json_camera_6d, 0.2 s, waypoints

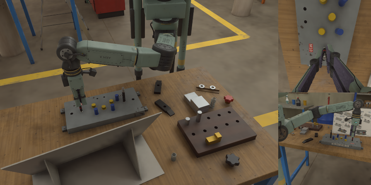R -245 35 961, 2 76 65, 37 60 -71, 8. Base. Camera 731, -2 -76 -65
{"arm": {"position": [-0.245, 0.035, 0.961], "rotation": [0.930, -0.253, 0.267, 0.367, 0.597, -0.714], "gripper": 0.008}, "base": [0.000, 0.000, 0.000]}

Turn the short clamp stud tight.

{"arm": {"position": [-0.245, 0.035, 0.960], "rotation": [0.930, -0.252, 0.266, 0.366, 0.597, -0.714], "gripper": 0.024}, "base": [0.000, 0.000, 0.000]}
